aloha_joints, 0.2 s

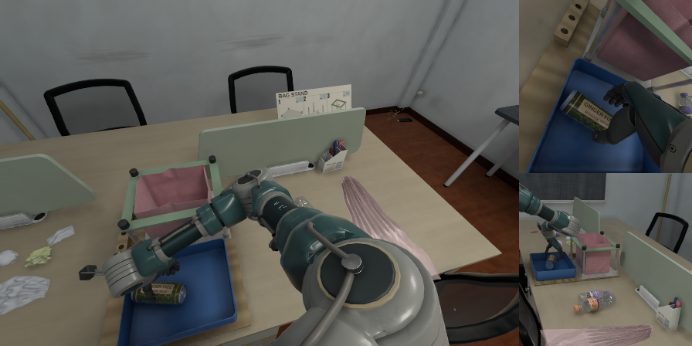R joints 56 29 -90 98 40 -90 124, 473 -47 829, -17 21 -96, 62 -74 -27, 68, tips 16 5 124, 21 88 125, 3 88 125, -12 88 122, -28 90 109. Torso joints 790. Base. Head -50 45. Camera 106 -65 1514, 45 -54 -71, -76 -64 0
[0.984, 0.500, -1.570, 1.704, 0.698, -1.572, 2.165, 0.70, 0.016, 0.005, 0.124, 0.021, 0.088, 0.125, 0.003, 0.088, 0.125, -0.012, 0.088, 0.122, -0.028, 0.090, 0.109, 0.790, 0.000, 0.000, 0.000, -0.870, 0.785]

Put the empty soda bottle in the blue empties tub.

[1.046, 0.542, -1.555, 1.801, 0.758, -1.631, 2.160, 0.69, 0.015, 0.006, 0.124, 0.020, 0.089, 0.125, 0.004, 0.087, 0.125, -0.012, 0.088, 0.122, -0.028, 0.088, 0.110, 0.789, 0.000, 0.000, 0.000, -0.869, 0.786]
